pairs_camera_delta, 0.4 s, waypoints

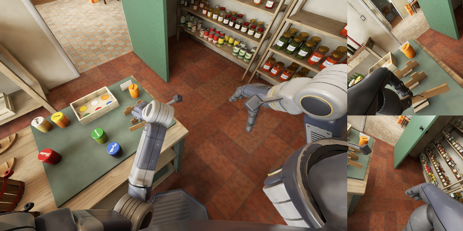R 215 -10 466, 0 56 83, -18 -81 55, 96, tips 15 -12 123, 21 106 124, 4 106 125, -13 107 122, -28 104 102. L -115 13 657, -6 50 86, 64 68 -35, 0, tips 14 -38 124, 23 -50 125, 6 -54 124, -10 -40 58, -21 -40 53. Base. Camera 1429, 0 -56 -83

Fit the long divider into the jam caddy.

R: position x=+0 y=+0 z=+0 rotation rx=+0.1 ry=+0.0 rz=+0.0 | L: position x=+0 y=-1 z=-1 rotation rx=+0.0 ry=+0.6 rz=+0.7 thumb thumb_x=+3 thumb_y=-12 thumb_z=-4 index index_x=-1 index_y=+2 index_z=-1 middle middle_x=+0 middle_y=+3 middle_z=-1 ring ring_x=-1 ring_y=-3 ring_z=-2 little little_x=+0 little_y=-2 little_z=-1 | base forward=+0 left=+0 turn_left=+0.0
